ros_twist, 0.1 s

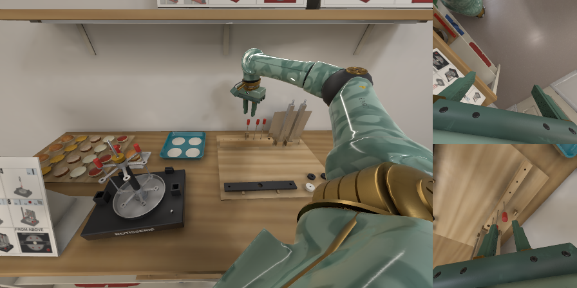R 479 -560 1117, 2 -17 -99, 99 13 0, 29. L 449 600 1246, 0 0 -100, -1 100 0, 110. Base. Head -40 40. Camera 116 -55 1428, 59 -50 -64, -65 -76 0

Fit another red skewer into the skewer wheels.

right_twist: {linear: {x: 0.002, y: -0.006, z: -0.043}, angular: {x: 0.00, y: 0.00, z: 0.00}}
right_gripper: {position: 0.029}
left_twist: {linear: {x: 0.000, y: 0.000, z: 0.000}, angular: {x: 0.00, y: 0.00, z: 0.00}}
left_gripper: {position: 0.110}
cmd_vel: {linear: {x: 0.000, y: 0.000}, angular: {z: 0.00}}
head: {pan: 0.00, tilt: 0.00}
